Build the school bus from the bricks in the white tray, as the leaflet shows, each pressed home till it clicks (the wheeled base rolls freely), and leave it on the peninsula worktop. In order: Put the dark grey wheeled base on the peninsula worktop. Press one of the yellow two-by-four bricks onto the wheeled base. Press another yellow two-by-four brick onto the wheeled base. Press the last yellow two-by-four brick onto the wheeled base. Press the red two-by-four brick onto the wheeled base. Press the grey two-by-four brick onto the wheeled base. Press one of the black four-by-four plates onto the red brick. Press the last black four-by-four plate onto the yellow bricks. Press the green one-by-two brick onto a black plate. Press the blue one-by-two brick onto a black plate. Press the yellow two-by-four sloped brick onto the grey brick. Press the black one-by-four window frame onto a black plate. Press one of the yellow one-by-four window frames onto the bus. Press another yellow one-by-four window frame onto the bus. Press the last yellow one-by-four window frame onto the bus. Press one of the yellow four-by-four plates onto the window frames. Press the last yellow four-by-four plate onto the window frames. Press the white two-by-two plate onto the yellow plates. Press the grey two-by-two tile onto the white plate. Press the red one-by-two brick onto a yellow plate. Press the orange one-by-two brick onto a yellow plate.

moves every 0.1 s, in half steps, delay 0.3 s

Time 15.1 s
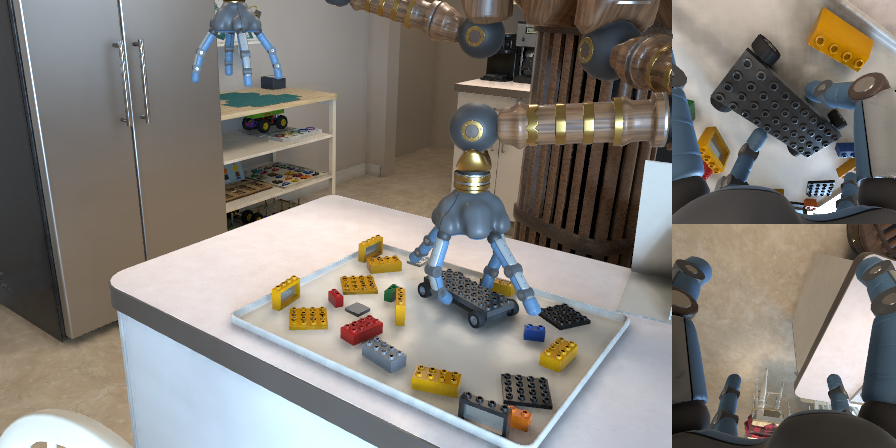C520 R433551672500600500537500407195t500390679i609500679m500609679r391500679e500496751 L557621502503600495584500554072t500546679i643500660m500454679r354500657e657537486

Lt500495498i495500504m500508497r507500506
Li494500505m500506498r508500506
Li494500504r508500506
Li495500503r508500506
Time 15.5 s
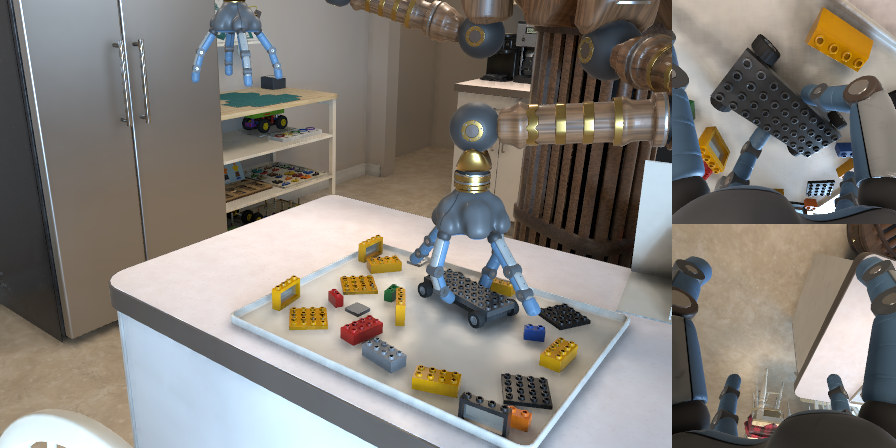C520 R433551672500600500537500407195t500390679i609500679m500609679r391500679e500496751 L557621502503600495584500554061t500540678i641500662m500460678r357500660e657537486

Li496500503r508500505
Li493500504r506500504
L502494501i494500504r505500503
L502478501i497500502r505500503
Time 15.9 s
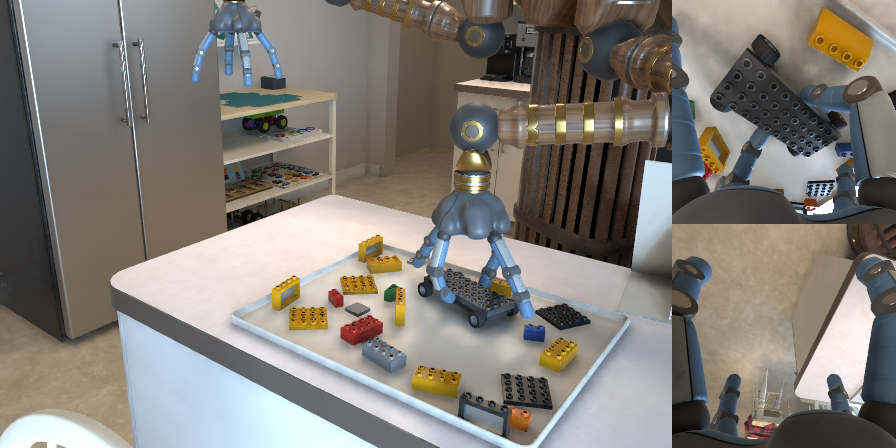C520 R433551672500600500537500407195t500390679i609500679m500609679r391500679e500496751 L557621502503600495584500554060t500540678i633500668m500460678r366500668e657537486

L501458503i497500502
L496434507500502500500i498500501
Re497504493 L482420512500508500500e474456495
L453440529500520500500r502500501e438462493
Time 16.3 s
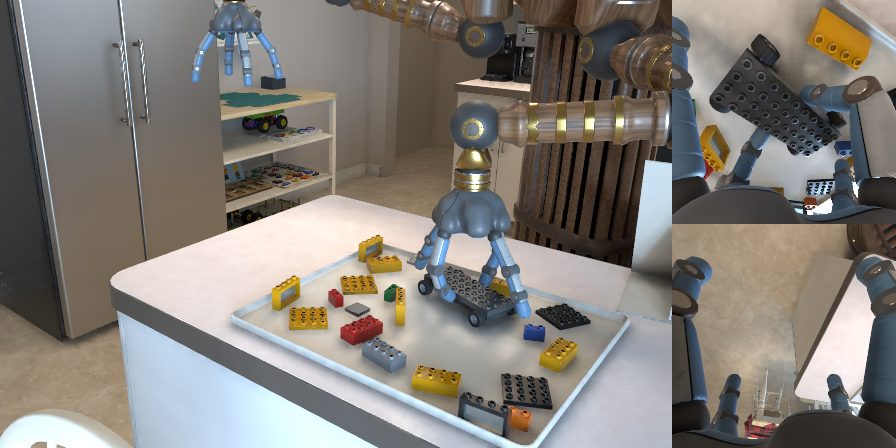C520 R433551672500600500537500407195t500390679i609500679m500609679r391500679e500496751 L557619502503600495584500554060t500540678i628500672m500460678r374500672e657536486

L423474545500530500500i499500500
L410494551498536499500
L409498553500536500500i497500501r502500501
L413500553500536500500i497500502e396500509
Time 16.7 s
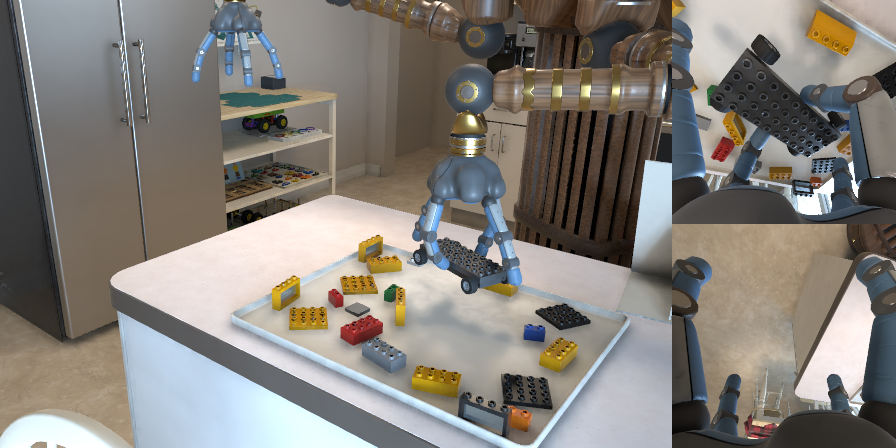C520 R434551672500600500537500407195t500390679i609500679m500609679r391500679e500496751 L552605505502600495588501548060t500540678i625500673m500460678r376500673e652528485

L414498551499536502500e395498515
L413498553499536502500e400500518
L413500553501536503500
L410498551499536502500
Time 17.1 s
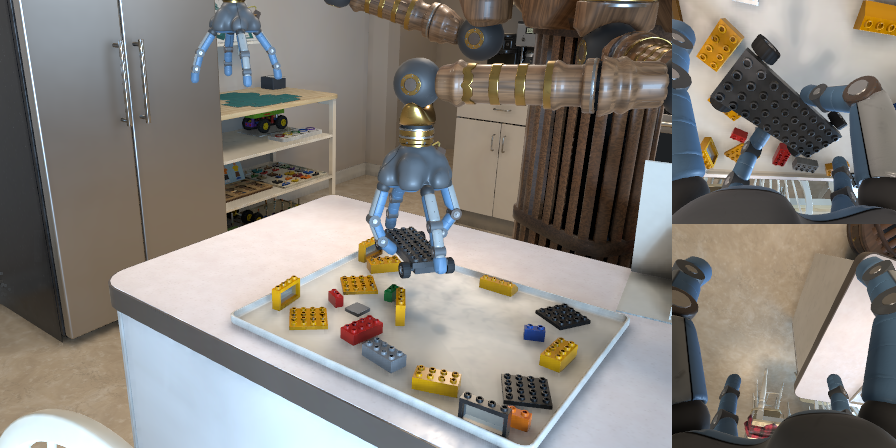C520 R433551672500600500537500407195t500390679i609500679m500609679r391500679e500496751 L531605516502600494598500522060t500540678i623500674m500460678r378500674e629528486

L411498549499536502500
L412498550501536503500e409502537
L412498550501536503500e412500540
L412498550499536502500e410500547
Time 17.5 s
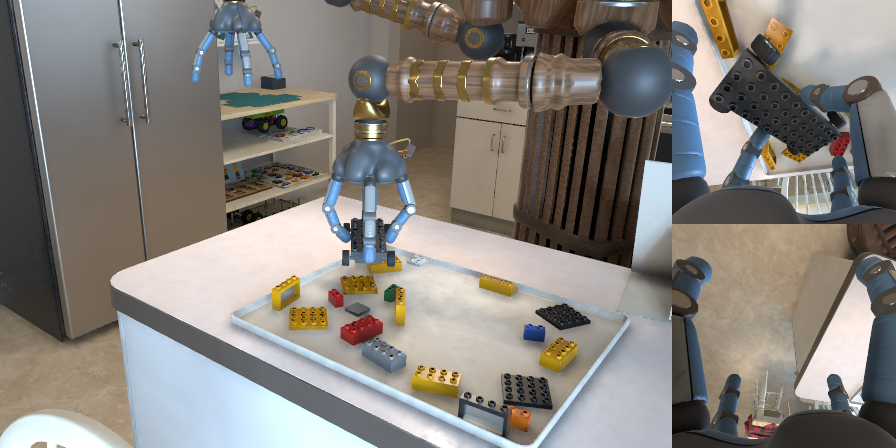C520 R433551672500600500537500407195t500390679i609500679m500609679r391500679e500496751 L514605526500600494600500498060t500540678i621500675m500460678r378500675e608529491

L412500550499536502500e411508552
L412496550499536502500e416506555
L415502550499534502500e419504559
L427510543499530502500
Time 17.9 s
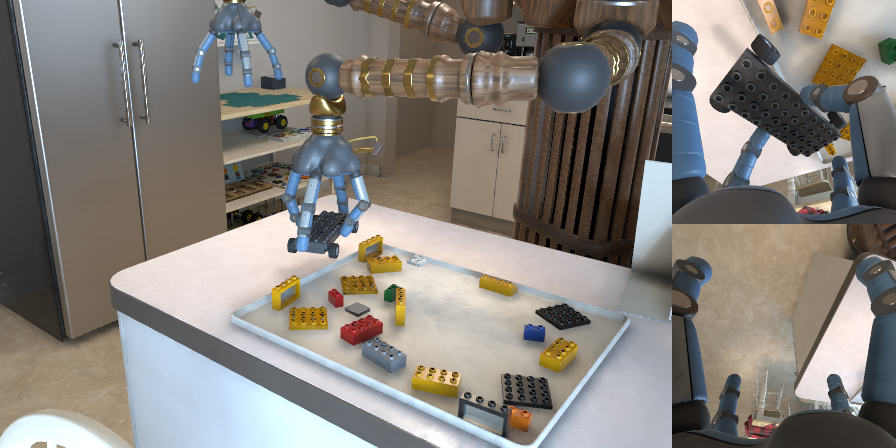C520 R433551672500600500537500407195t500390679i609500679m500609679r391500679e500496751 L493605537498600495595500470060t500540678i621500675m500460678r378500675e588529500

L440514533499524504500
L466526519499514504500
L488540507501506503500
L499542497
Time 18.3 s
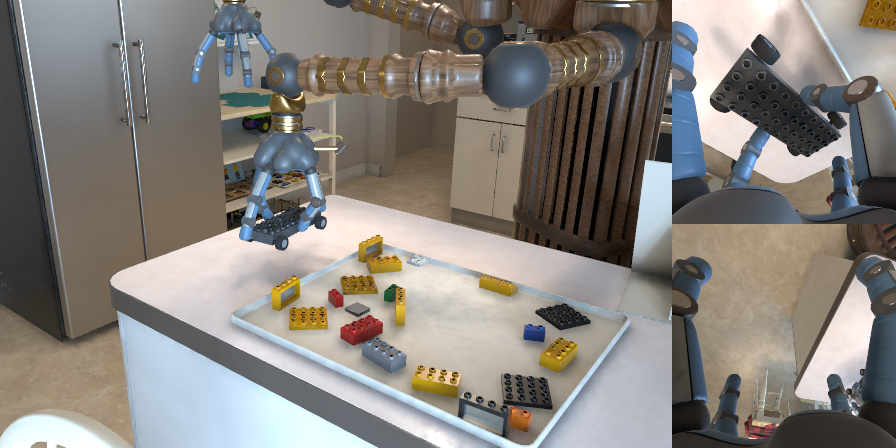C520 R433551672500600500537500407195t500390679i609500679m500609679r391500679e500497751 L472607549498600495582499443060t500540678i621500675m500460678r378500675e570530512

L504536498e496520507
L504520498499500502500
hold
hold
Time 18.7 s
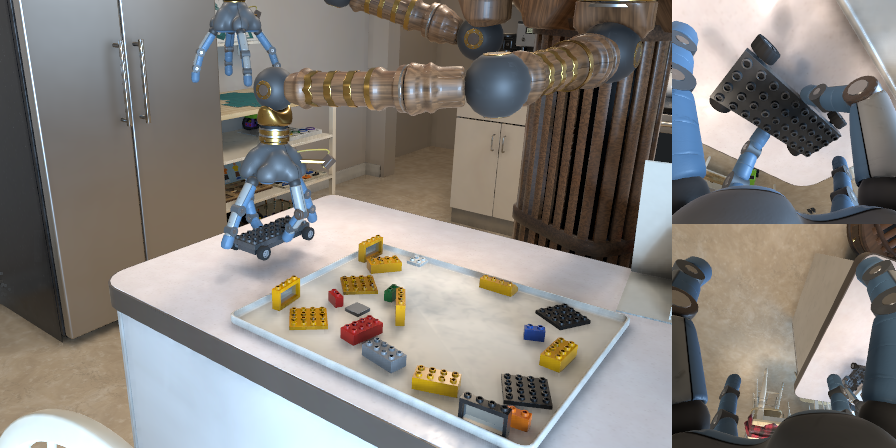C520 R433551672500600500537500407195t500390679i609500679m500609679r391500679e500496751 L466613552496600496578500437060t500540678i621500675m500460678r378500675e566535516

hold
hold
L503498499
hold
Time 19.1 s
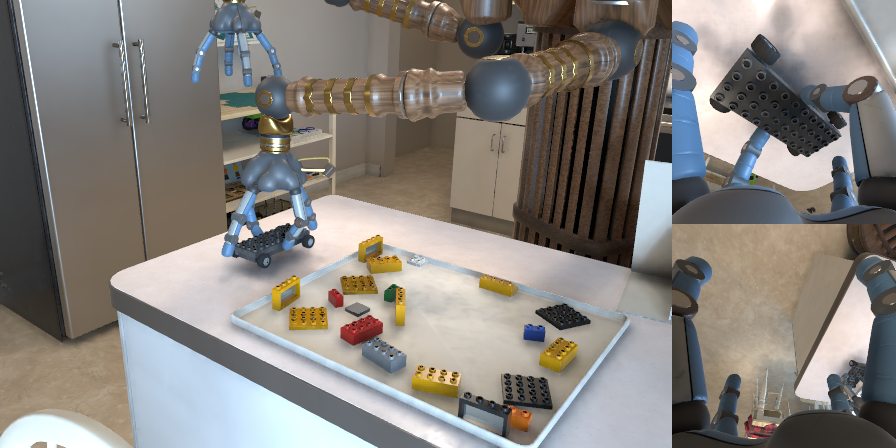C520 R433551672500600500537500407195t500390679i609500679m500609679r391500679e500496752 L466617552496600495578500437060t500540678i621500675m500460678r378500675e567536516

L504498498
hold
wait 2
L503508499
L503518499497500501500
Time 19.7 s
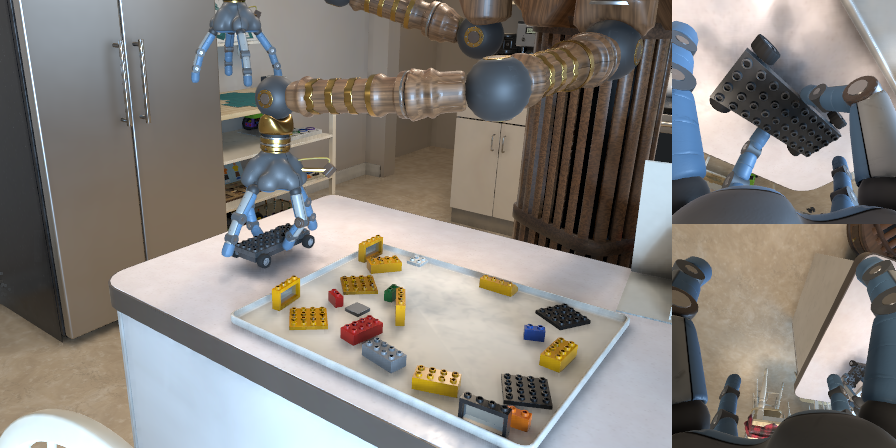C520 R433551672500600500537500407195t500390679i609500679m500609679r391500679e500496752 L467617552496600495578500437060t500540678i621500675m500460678r378500675e567536516

L503518499
L503512499499500502500
L503508499
L503506499
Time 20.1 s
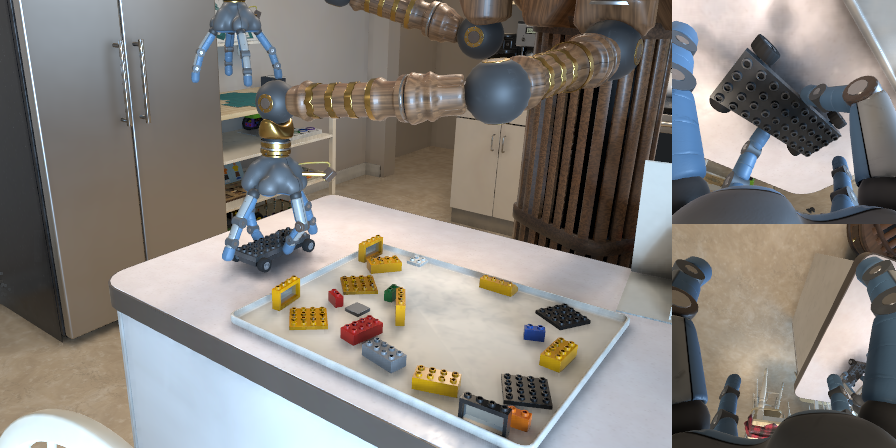C520 R433551672500600500537500407195t500390679i609500679m500609679r391500679e500496752 L467620552496600494578500437060t500540678i621500675m500460678r378500675e567537516

L503504499
hold
hold
Lt500497499i500500499m500504499
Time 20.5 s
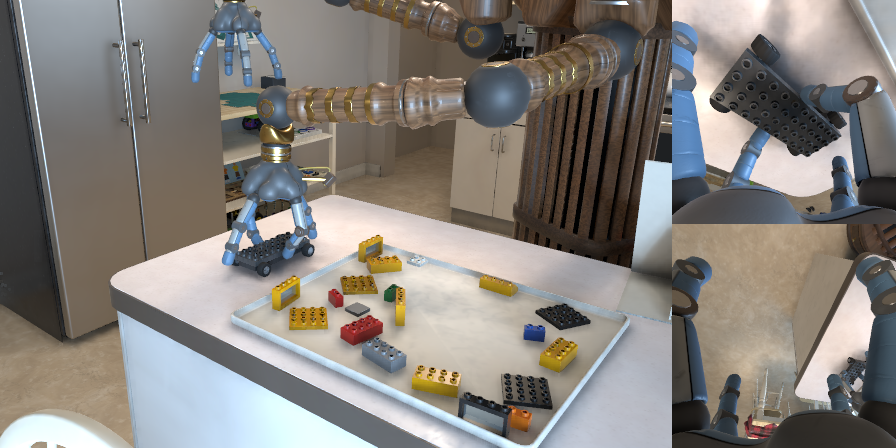C520 R433551672500600500537500407195t500390679i609500679m500609679r391500679e500496752 L466622551495600494578500437060t500540678i621500675m500460678r378500675e567538516

Lt500499500i500500499m500502500
Lt500501500i501500500m500499500
Lt500501500i501500500m500499500
Lt500502500m500498500
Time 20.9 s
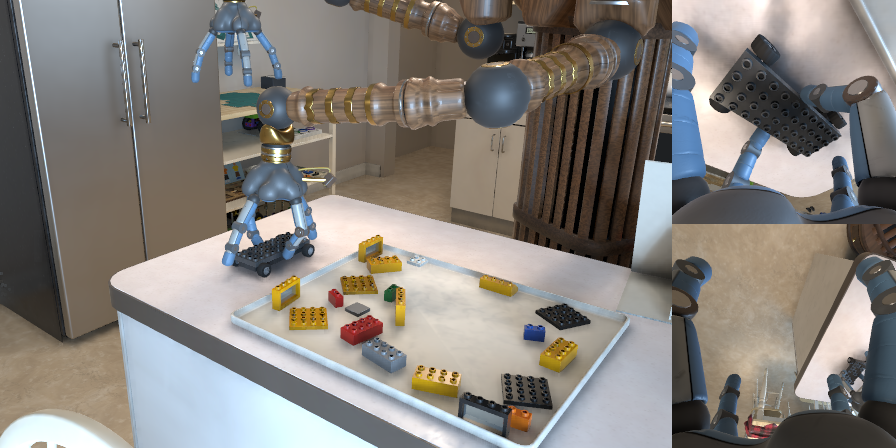C520 R433551672500600500537500407195t500390679i609500679m500609679r391500679e500496752 L466622551495600494578500437060t500540678i621500675m500460678r378500675e567539516

Lt500503500m500497500
Lt500503500m500497500
Lt500503500i512500493m500497500r488500493
Lt500503500i516500490m500497500r484500490
Li515500490r484500489
L503496499i512500491r487500490
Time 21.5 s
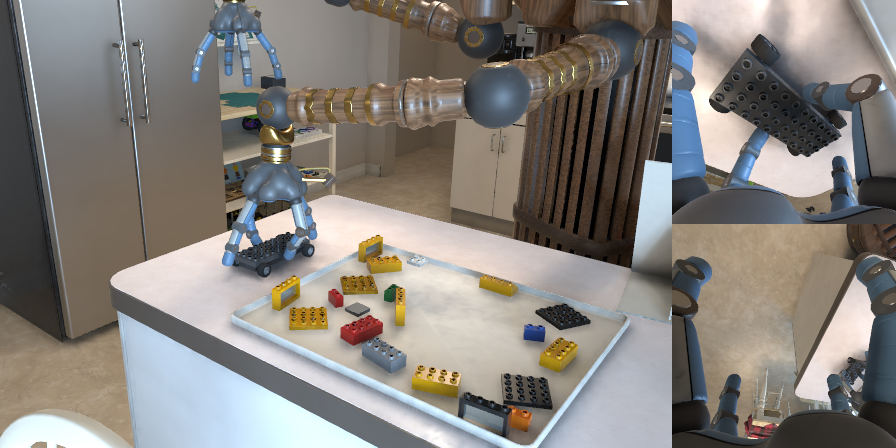C520 R433551672500600500537500407195t500390679i609500679m500609679r391500679e500496752 L466622551495600494578500437067t500544678i622500675m500457678r378500675e567539516

L503486499i509500492r491500493
L503472499r494500495
L503464499i503500497e496480502
L503464499
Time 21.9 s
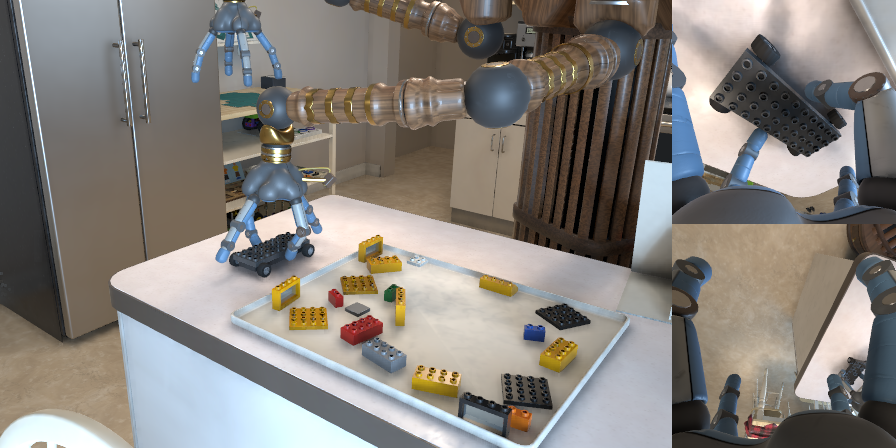C520 R433551672500600500537500407195t500390679i609500679m500609679r391500679e500496752 L466622551495600494578500437073t500546678i638500665m500454678r362500664e567538516

L503476499r498500498
hold
Li505500496
hold
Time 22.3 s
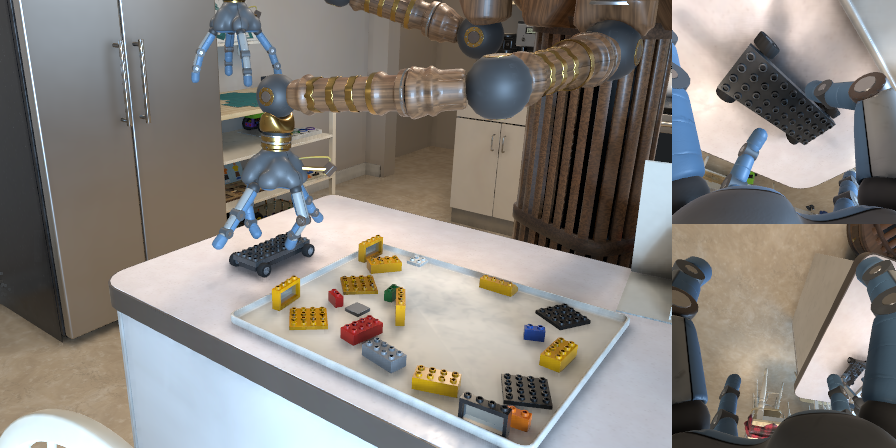C520 R433551672500600500537500407195t500390679i609500679m500609679r391500679e500496752 L466615551495600494578500437073t500547678i641500662m500454678r356500659e567534516

L504494498
L506474499500498500500i501500499
L511456498500496500500
L538462493500484500500
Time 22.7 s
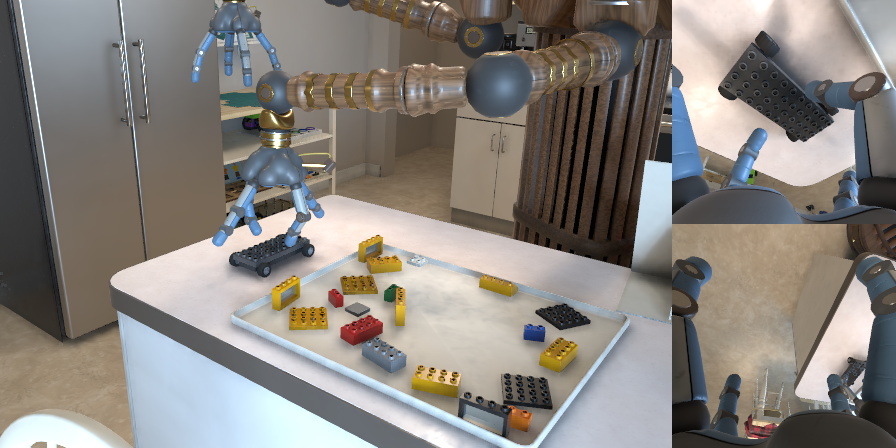C520 R433551672500600500537500407195t500390679i609500679m500609679r391500679e500496752 L467615552495600494578500437073t500547678i644500659m500454678r356500659e567534516

L566478486503470499500e539492466
L579492482503464499500e551496459
L581498481504464498500e551504462
L583504482504464498500e553506463
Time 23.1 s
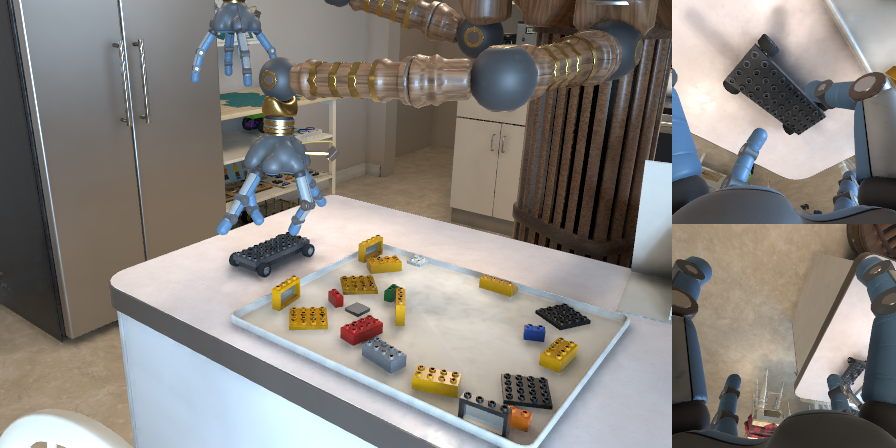C520 R433551672500600500537500407195t500390679i609500679m500609679r391500679e500496752 L470608551495600494581500442073t500547678i646500658m500454678r356500659e569531513

L580502483504464498500
L582504484504462498500
L582498484504462498500
L583500482506464499500e563508469
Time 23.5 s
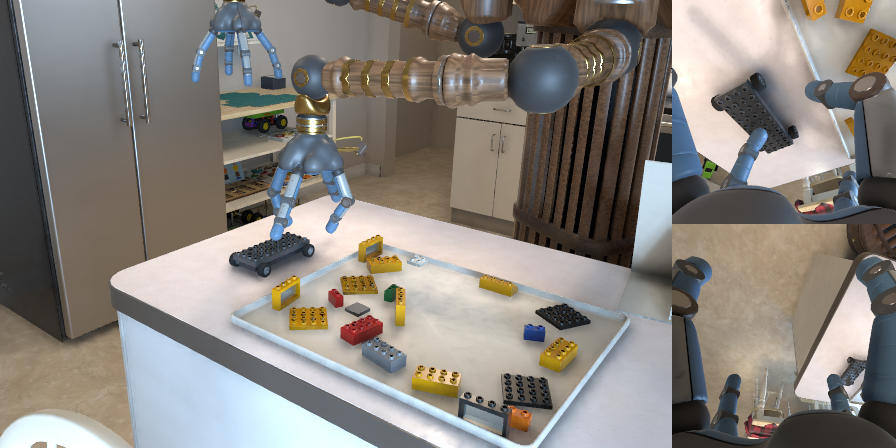C520 R433551672500600500537500407195t500390679i609500679m500609679r391500679e500496752 L487607547497600495594501467073t500547678i646500658m500454678r356500659e583530503

L582502484506464499500e563508472
L582504484504464498500e564512475
L577506484504466498500e562510478
L558512488504474498500
